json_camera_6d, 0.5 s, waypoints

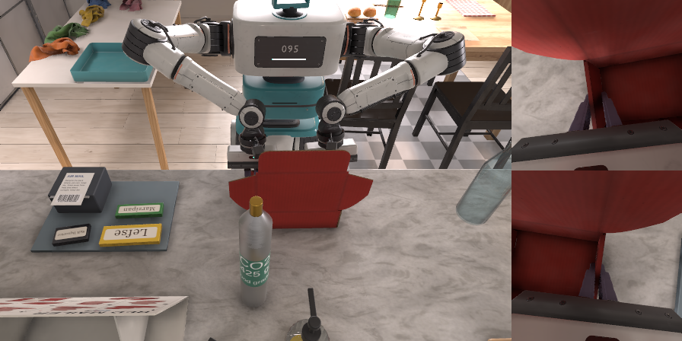R -9 88 973, -1 88 48, -100 1 -2, 9. L 211 74 979, 11 87 49, -99 9 6, 24. Base. Camera 776, 2 -71 -70
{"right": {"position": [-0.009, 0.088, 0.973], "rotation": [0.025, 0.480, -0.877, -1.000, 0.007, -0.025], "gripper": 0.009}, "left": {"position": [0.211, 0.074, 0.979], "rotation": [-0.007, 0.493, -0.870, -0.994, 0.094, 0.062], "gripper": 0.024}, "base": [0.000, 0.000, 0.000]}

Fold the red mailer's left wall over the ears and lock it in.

{"right": {"position": [-0.010, 0.091, 0.977], "rotation": [0.026, 0.494, -0.869, -1.000, 0.004, -0.028], "gripper": 0.004}, "left": {"position": [0.214, 0.077, 0.981], "rotation": [-0.014, 0.498, -0.867, -0.992, 0.102, 0.074], "gripper": 0.010}, "base": [0.000, 0.000, 0.000]}
